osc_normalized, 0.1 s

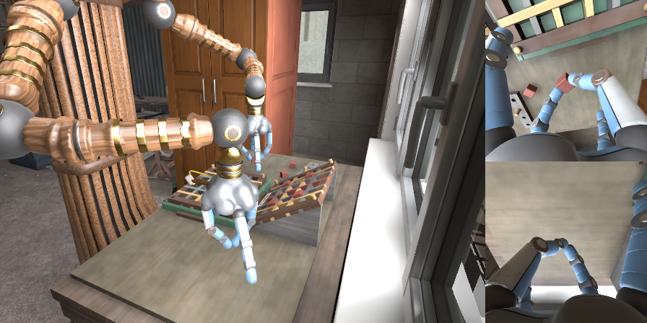R 627 -363 89, 0 -1 -100, 77 64 -1, 0, tips 0 -8 178, 131 0 169, 0 8 178, -131 0 169. L 524 166 101, 1 0 -100, -92 -39 -1, 20, tips 0 19 178, 117 0 176, 0 -21 179, -116 0 177. Base. Camera 845 -893 531, -31 87 -38, 94 33 -1

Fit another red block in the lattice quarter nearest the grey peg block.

[0.002, -0.003, -0.003, 0.000, 0.000, 0.000, 1.00, 0.000, 0.000, 0.000, 0.000, 0.000, 0.000, 0.000, 0.000, 0.000, 0.000, 0.000, 0.000, -0.010, -0.127, -0.002, 0.006, -0.001, -0.109, 0.95, 0.000, 0.000, 0.000, 0.000, 0.000, 0.000, 0.000, 0.000, 0.000, 0.000, 0.000, 0.000, 0.000, 0.000, 0.000]
